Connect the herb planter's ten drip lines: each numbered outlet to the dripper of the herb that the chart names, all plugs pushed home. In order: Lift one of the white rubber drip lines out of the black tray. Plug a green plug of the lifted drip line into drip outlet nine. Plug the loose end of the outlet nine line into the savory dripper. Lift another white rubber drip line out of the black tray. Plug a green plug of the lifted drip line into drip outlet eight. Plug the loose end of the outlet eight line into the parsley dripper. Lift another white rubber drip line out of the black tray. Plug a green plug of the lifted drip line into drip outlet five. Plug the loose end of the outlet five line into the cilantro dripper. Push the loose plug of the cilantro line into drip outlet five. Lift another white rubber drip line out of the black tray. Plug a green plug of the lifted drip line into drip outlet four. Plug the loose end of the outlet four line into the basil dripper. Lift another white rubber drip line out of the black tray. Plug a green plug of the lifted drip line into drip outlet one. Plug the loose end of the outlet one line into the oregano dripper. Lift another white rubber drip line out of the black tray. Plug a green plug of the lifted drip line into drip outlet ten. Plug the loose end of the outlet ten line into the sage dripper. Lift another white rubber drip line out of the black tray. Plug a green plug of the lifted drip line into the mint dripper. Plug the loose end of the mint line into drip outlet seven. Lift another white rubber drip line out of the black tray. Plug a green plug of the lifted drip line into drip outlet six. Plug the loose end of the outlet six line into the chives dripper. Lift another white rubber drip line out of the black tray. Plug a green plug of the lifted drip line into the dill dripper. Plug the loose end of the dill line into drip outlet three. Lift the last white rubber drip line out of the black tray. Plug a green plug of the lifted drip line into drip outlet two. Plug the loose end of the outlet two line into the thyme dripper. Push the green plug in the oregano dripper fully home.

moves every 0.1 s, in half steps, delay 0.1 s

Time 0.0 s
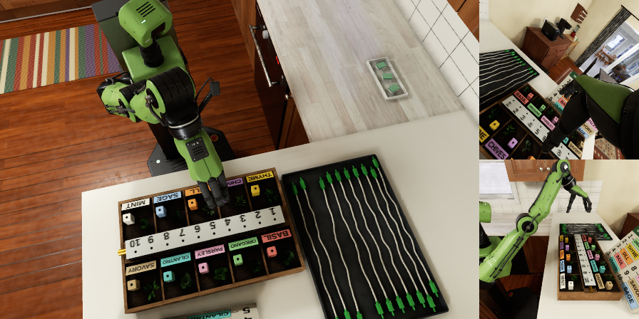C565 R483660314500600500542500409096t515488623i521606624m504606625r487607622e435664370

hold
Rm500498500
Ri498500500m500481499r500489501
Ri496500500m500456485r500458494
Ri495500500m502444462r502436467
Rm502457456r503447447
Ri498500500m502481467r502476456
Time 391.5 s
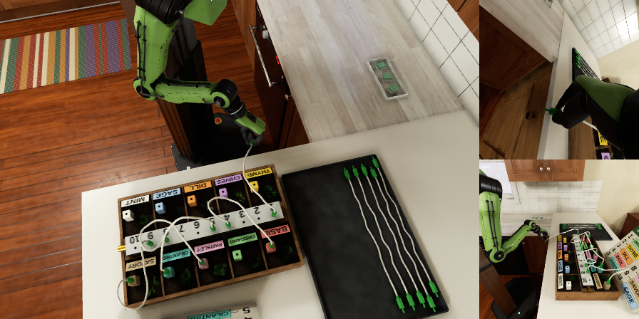C565 R512738380492595469598502482000t515536624i517559625m506544567r490541559e429711422

R571438464500508486500
R563446445494508490500m500500497
R554456425490510492500m500501498r500501499
R544460415488510492500
R536462409486510492500
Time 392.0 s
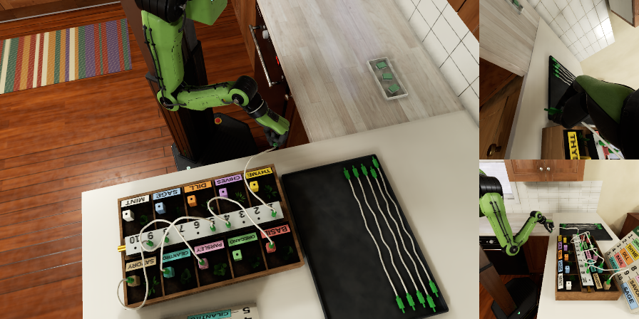C565 R529724366499594465596492474000t515536624i517559625m506544564r490542557e446712406

R528462407484510492500
R522462405484512494500
R516462404486512494500
R508462402486514496500
R500460402484514496500
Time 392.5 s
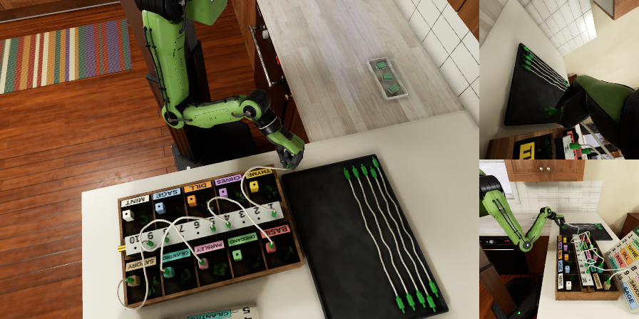C565 R535714341499588453592483466000t515536624i517559625m506545564r490542556e450706387

R492460402484514496500
R484462404486514498500
R476464405486514500500
R468466405486516502500
R458470409486516504500
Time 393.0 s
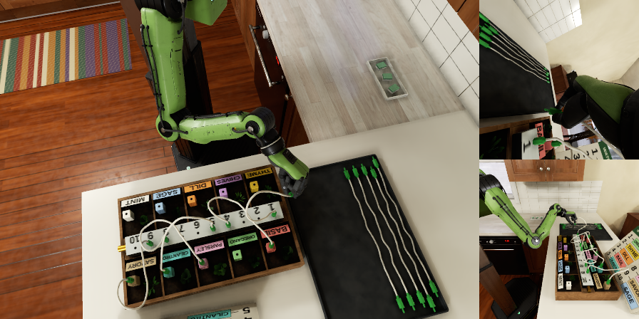C565 R531704315493582443587477457000t515536624i517559625m506545564r490542556e448696371

R446478413488516506500
R434488419488516510500
R426496426488514514500
R421508436490514516500
R417520444492514518500
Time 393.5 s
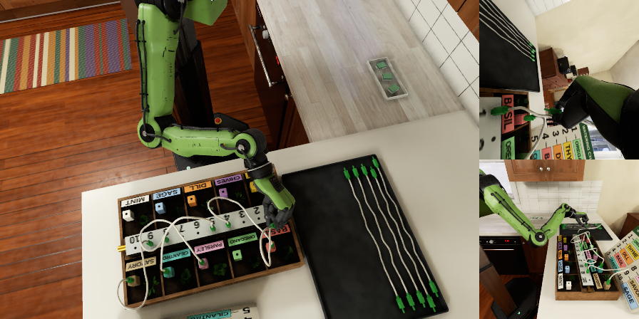C565 R515701294478574437582479447000t515536624i517559625m506545564r490542556e436685360

R419534454496510520500
R425546462499508522500
R441554473502504518500
R462556483504502512500
R480546490504500506500
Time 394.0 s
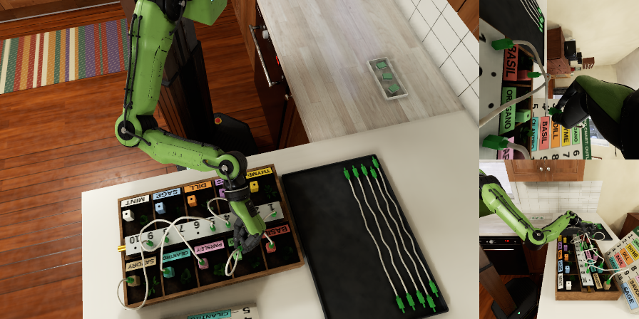C565 R495712284461568438581492441000t515536624i517559625m506545564r490542556e428680359

R492534496504498502500
R498518500
hold
hold
hold
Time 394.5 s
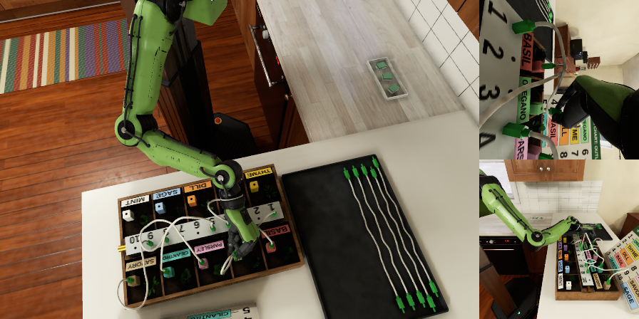C565 R494718283461569439581495442000t515536624i517559625m506545564r490542556e428682360

hold
hold
hold
R500502496t503516494m500501499r500501499
R500504492
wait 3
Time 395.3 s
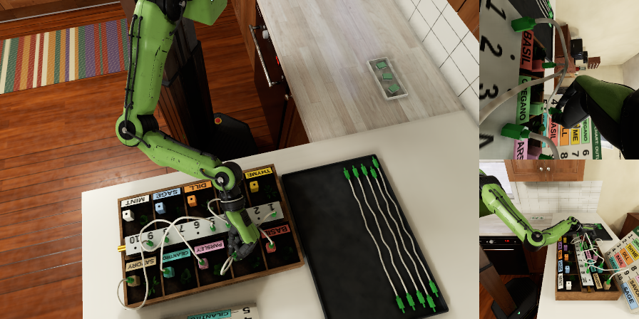C565 R494718282461569439581495442001t516536624i517559625m506546563r490543555e428682360

R500500500
hold
hold
R502498500
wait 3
R498500500
R498502502
R498504502
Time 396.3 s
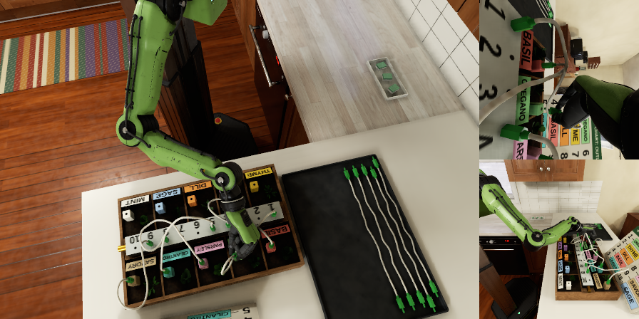C565 R494719282461569439581495442001t516536624i517559625m506546563r490543555e428682360

R500506500
R500508500502500500500
R502508500
R502506502
R502504502
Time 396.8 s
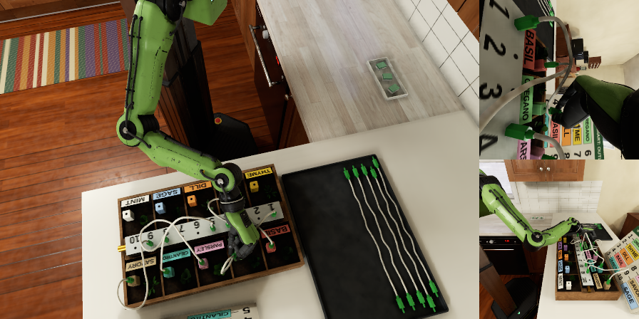C565 R494720282461570440581495442001t516536624i517559625m506546563r490543555e429683361

hold
R500502500
hold
hold
hold
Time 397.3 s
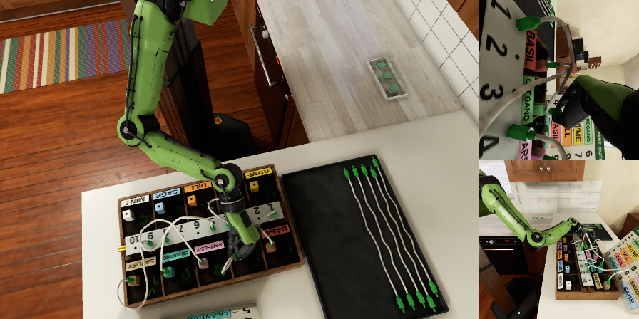C565 R494721282461570440581495442001t516536624i516559625m506546563r490543555e429683361

Rt502513496i502486495
R500502502500498500500t502511496i501488495
R502502502t502510497i501489496
R502502504500498502500t502509497i501490497
R504502506t502509497i501491497
R506502508t502508497i501492497
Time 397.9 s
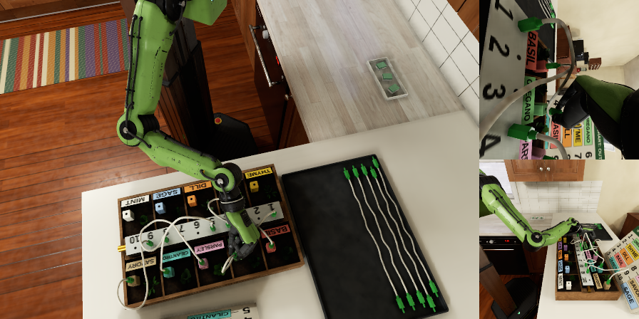C565 R494721282461569439582496443001t515536624i516559625m506546563r490543555e429683361

R508502508502502500500t502508498
R508502506504506498500t502507498
R506502502506512494500i501492498
R502502500508518492500i501493498
hold
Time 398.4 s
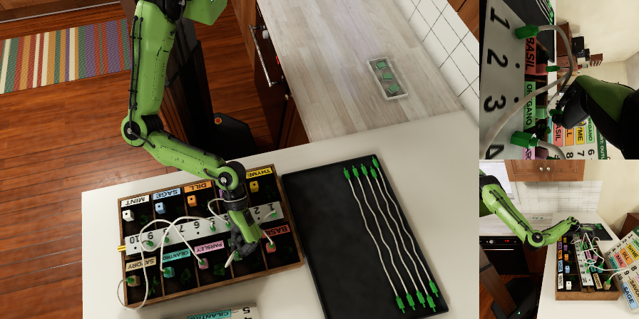C565 R495721284459573445577495436002t515535624i516559625m506546563r490543555e432685361

R500502500502504498500
hold
hold
hold
hold
